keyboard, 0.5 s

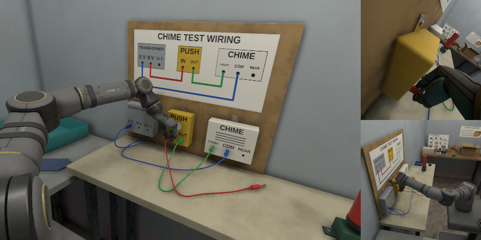R -18 300 644, 6 98 21, 88 5 -48, 6, tips 10 29 104, 17 49 106, 4 47 105. Base. Camera 1243, 3 33 94, 100 -9 0

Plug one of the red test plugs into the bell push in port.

> a4 r16 s9 k1 q1 z12 thumb -2 -16 2 index 0 16 1 middle 0 11 1
